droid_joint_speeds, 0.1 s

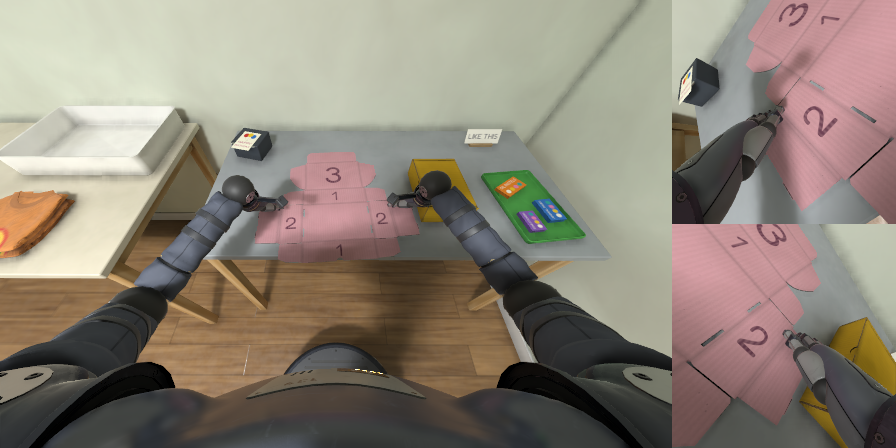R joints 32 29 -34 88 30 -82 15, 563 -242 776, -26 -15 -95, 95 17 -28, 31, tips 56 104 75, 26 144 97, 4 155 100, -18 145 98, -39 121 88. L joints 30 30 -33 92 27 -84 21, 547 237 777, -26 13 -96, -96 10 28, 29, tips 55 -104 75, 26 -142 99, 4 -154 101, -18 -145 98, -39 -122 87. Torso joints 692. Base. Head 0 55. Camera 122 0 1392, 57 0 -82, 0 -100 0

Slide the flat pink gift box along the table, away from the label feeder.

[-0.31, 0.17, 0.06, 0.51, -0.03, -0.11, 0.19, 0.70, 0.000, 0.000, 0.000, 0.000, 0.000, 0.000, 0.000, 0.000, 0.000, 0.000, 0.000, 0.000, 0.000, 0.000, 0.000, -0.22, 0.15, 0.04, 0.38, 0.05, -0.14, 0.09, 0.70, 0.000, 0.000, 0.000, 0.000, 0.000, 0.000, -0.001, 0.017, 0.006, 0.000, 0.000, 0.000, 0.000, 0.000, 0.000, 0.000, 0.000, 0.000, 0.00, 0.00, 0.00]
